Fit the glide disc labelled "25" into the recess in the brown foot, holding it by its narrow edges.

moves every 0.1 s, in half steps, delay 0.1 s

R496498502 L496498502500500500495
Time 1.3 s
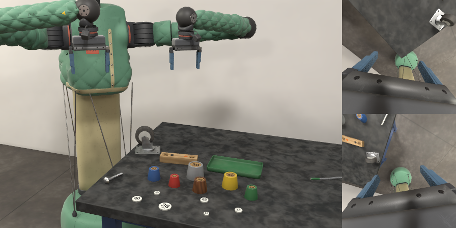C518 R431568585500600500405500468110e307530605 L520577657500600500405500468110e600539753

L498500485499500499500
L500506457494498498491
L503516428493496496500
L504522408493496496495
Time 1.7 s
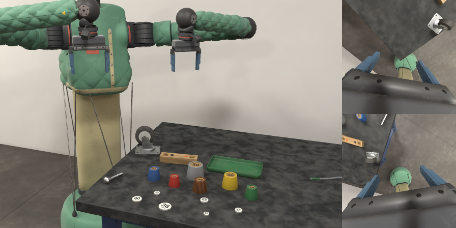C518 R431568586500600500405500468110e307530605 L521579648501600497406500467101e599540746

L504524396491498498500e482502420
L505524395490498496496e480502420
L505524395491496495500e480506420
R499496504 L505522398491496495495e477508421
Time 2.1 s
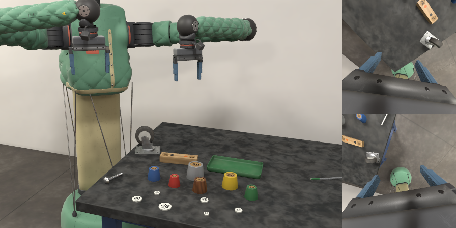C518 R431568585500600500405500468110e307530605 L522585626504600492406501465092e596540731

L505522395490498496500
L505524395490498496496
L505524395490496496500
R496496502 L505524395490496496495
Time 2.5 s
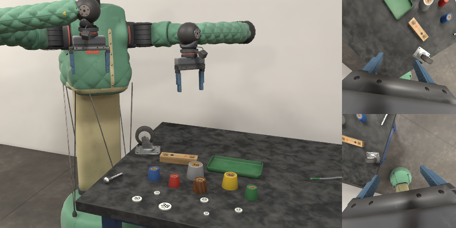C518 R431568585500600500405500468110e307530604 L524591603506599487407501463083e590542716

L505524395490498496500e463508421
L505524395491498495496
L504522396491496495500
L505524395490496496495
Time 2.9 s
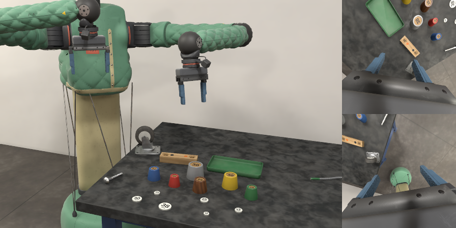C518 R431568585500600500405500468110e307530605 L526597580509598481408501461074e583543701

L507522396490496496500
L508522395488498495496
L506524393490498496500
L505524395490496496495
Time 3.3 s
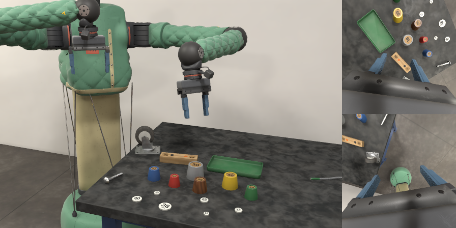C518 R431568585500600500405500468110e307530605 L528603557512596476409501459065e574547687

L505522395491496495500
L507524396491498495495
L508526395490498496500
L508526398488496495496
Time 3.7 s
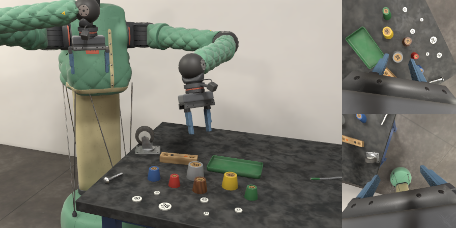C518 R431568585500600500405500468110e307530605 L529609535515595471410501457055e561551672

L507532399488496495500
L507540405490496496495
L507548410490498496500
L506558417490498496496
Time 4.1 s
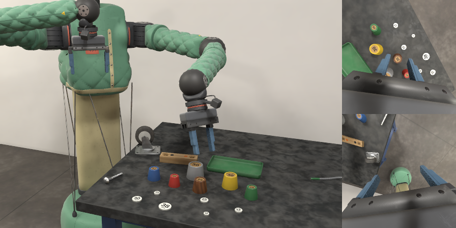C518 R431568585500600500405500468110e307530605 L531618513518592465411500455046e543557658

L506566436491496495500
L504566456490496494500
L503558476
L504546490
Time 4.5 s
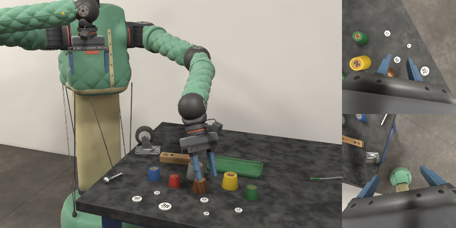C518 R430568585500600500405500468110e307530605 L532631502521590462412501453042e531563651

L504528501497500500500
hold
L500496506
hold
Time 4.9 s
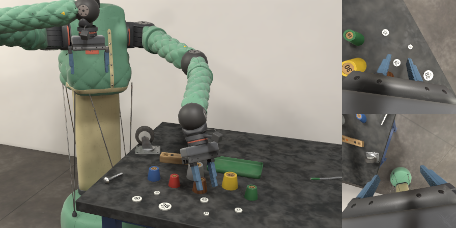C518 R431568585500600500405500468110e307530605 L532636501521589460412500453042e528567650

L499496504500500500497
L499504507
L498516509
L498526511
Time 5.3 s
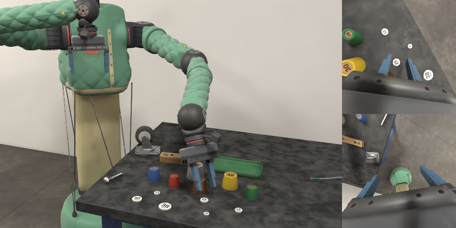C518 R430568585500600500405500468110e307530605 L532638501521589461412500453039e528567650

L498530511499500499495
L499528510
L498522506
L499514504
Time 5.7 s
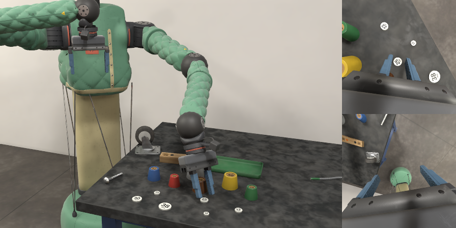C518 R431568585500600500405500468110e307530605 L531645502522589460412501453034e529571650

L498510506
L500504506
hold
L500496506
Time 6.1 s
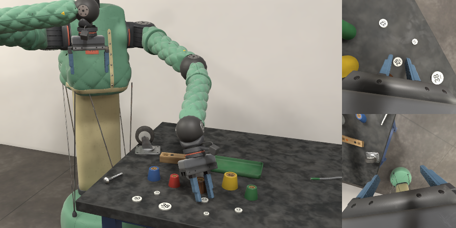C518 R431568585500600500405500468110e307530605 L531647502522589460412501453034e528572650

hold
hold
L502496504
L502498504500500500486
hold
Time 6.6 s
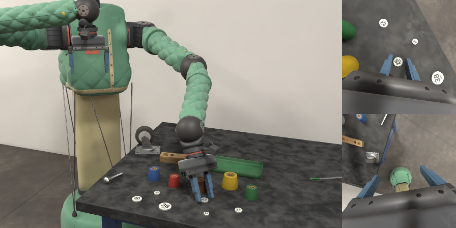C518 R431568585500600500405500468110e307530605 L531647503522589460412501453034e527573650

hold
hold
hold
hold
L500484506501500501495
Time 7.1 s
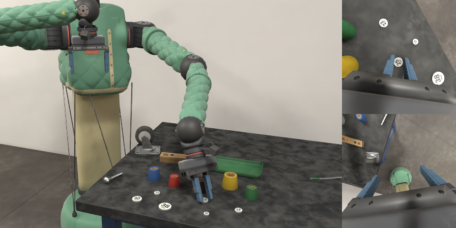C518 R431568585500600500405500468110e307530605 L531648503522589460412501453024e527573650

L499472507504500504500
L499456507504500504500
L499446510506500502500
L500434521506500502500
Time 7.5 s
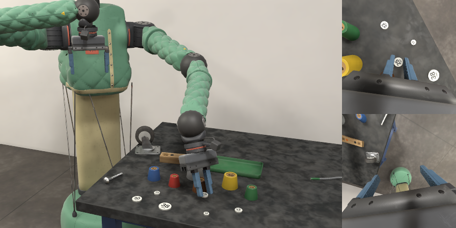C518 R431568585500600500405500468110e307530605 L531640503520591463412500453024e528569650

L496432534504500504500
L499452550504498504500
L496478555507500504500
L495498554507500504500
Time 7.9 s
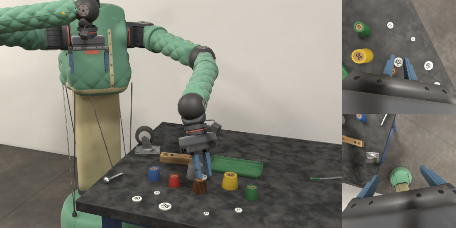C518 R431568585500600500405500468110e307530605 L530631510519592466412500452024e537563654

L496508544507500504500
L498514530506500502500
L497514519506500502500
hold
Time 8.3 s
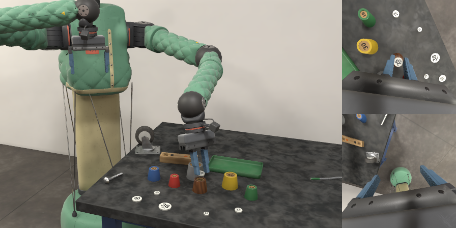C518 R431568585500600500405500468110e307530605 L529634518516594471412501452024e544564659

L500500506
hold
L502496504
hold
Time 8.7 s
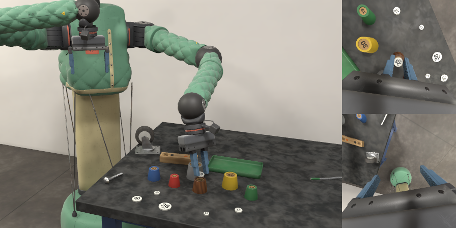C518 R431568585500600500405500468110e307530605 L529634519516595472412501452024e544564659

hold
L502496504
L500494506
hold
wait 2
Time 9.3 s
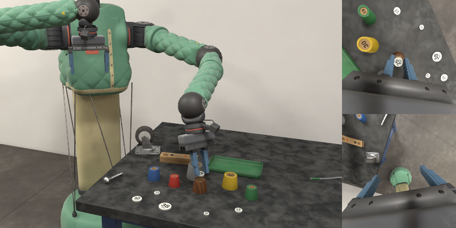C518 R431568585500600500405500468110e307530605 L529634519516595472412501452024e545564659

L500504503
L499512501
L499512501
L500508503
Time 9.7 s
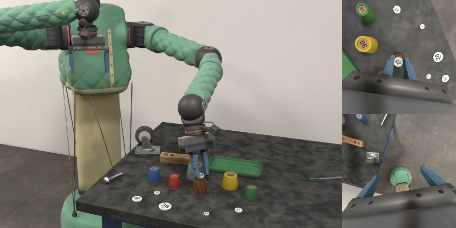C518 R431568585500600500405500468110e307530605 L529636519516595472412501452024e544565659

L500504503
hold
L501498501
L503498500
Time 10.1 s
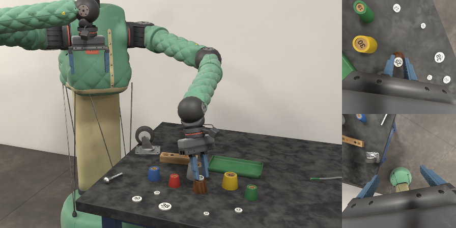C518 R431568585500600500405500468110e307530605 L529637519516595472412501452024e544566659

hold
L501496501497500500500
L501496501496500499500
L500496503496500499500
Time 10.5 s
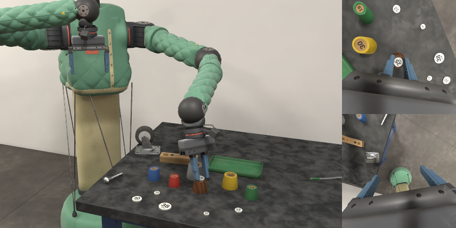C518 R431568585500600500405500468110e307530605 L529638518516594470412500452024e544566659

L500496503
hold
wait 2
L500498503
hold
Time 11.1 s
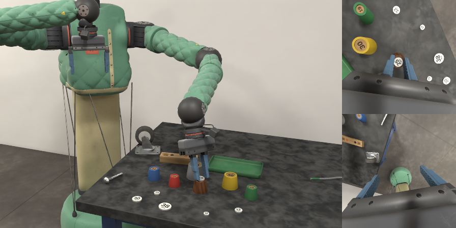C518 R431568585500600500405500468110e307530605 L529638518516594469412500452024e544566659

L502498504499500499500
L503498503496500496500
L501496501494500498500
L500498503494500498500
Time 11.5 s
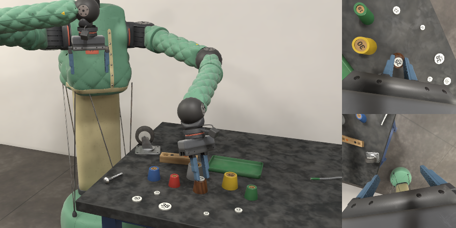C518 R431568585500600500405500468110e307530605 L530638518518593467412500452024e545566660

hold
hold
hold
L500498503500500500510
L500496503500500500508
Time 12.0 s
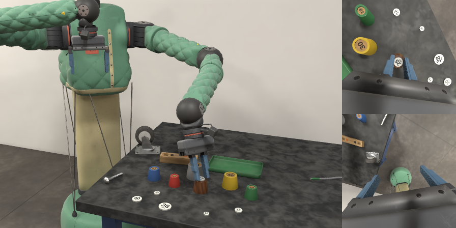C518 R431568585500600500405500468110e307530605 L530638518519592466412500452024e546566661

hold
hold
hold
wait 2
L500494503
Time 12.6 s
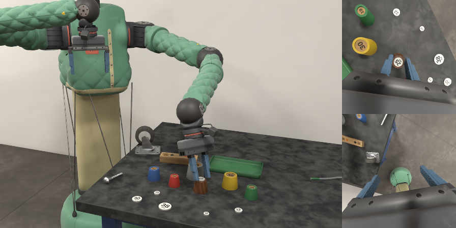C518 R431568585500600500405500468110e307530605 L530638518519592466412500452032e546566661

L500486503500500500507
L500474503
L498458506500500500511
L495444512
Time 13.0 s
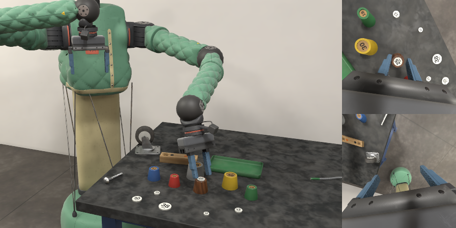C518 R431568585500600500405500468110e307530605 L529633518519592466412500452043e547563661

L493434520500500500503
L490426526
L488432529500500500504
L486446525
